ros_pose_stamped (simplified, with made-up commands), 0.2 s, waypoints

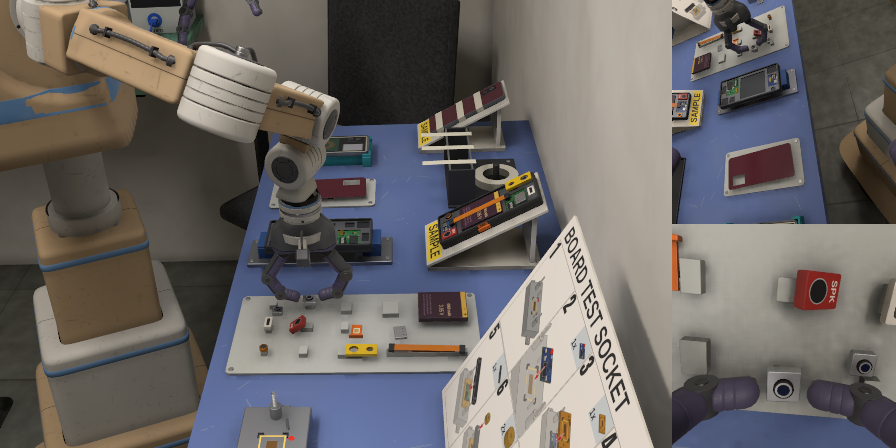R 281 -398 16, 0 0 -100, -94 35 0, 26, tips 0 -22 130, 0 21 130. L 297 65 301, -10 -74 -67, -83 43 -35, 126, tips 0 75 146, 0 -74 147. Base. Camera -22 -1456 800, 27 81 -51, 93 -35 -6
right_pose: {position: {x: 0.2810, y: -0.3980, z: 0.0159}, orientation: {x: -0.569, y: 0.822, z: -0.001, w: 0.001}}
right_gripper: {position: 0.0258}
right_thumb: {thumb_x: 0.0000, thumb_y: -0.0219, thumb_z: 0.1301}
right_index: {index_x: 0.0000, index_y: 0.0205, index_z: 0.1304}
left_pose: {position: {x: 0.2970, y: 0.0654, z: 0.3015}, orientation: {x: 0.418, y: -0.812, z: 0.334, w: 0.233}}
left_gripper: {position: 0.1261}
left_thumb: {thumb_x: 0.0000, thumb_y: 0.0746, thumb_z: 0.1460}
left_index: {index_x: 0.0000, index_y: -0.0741, index_z: 0.1465}
base: {forward: 0.0000, left: 0.0000, turn_left: 0.000}

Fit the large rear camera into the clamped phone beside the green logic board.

right_pose: {position: {x: 0.2807, y: -0.3981, z: 0.0143}, orientation: {x: -0.569, y: 0.822, z: -0.001, w: 0.002}}
right_gripper: {position: 0.0219}
right_thumb: {thumb_x: 0.0000, thumb_y: -0.0203, thumb_z: 0.1301}
right_index: {index_x: 0.0000, index_y: 0.0176, index_z: 0.1301}
left_pose: {position: {x: 0.2969, y: 0.0652, z: 0.3015}, orientation: {x: 0.417, y: -0.812, z: 0.335, w: 0.233}}
base: {forward: -0.0001, left: -0.0001, turn_left: 0.001}
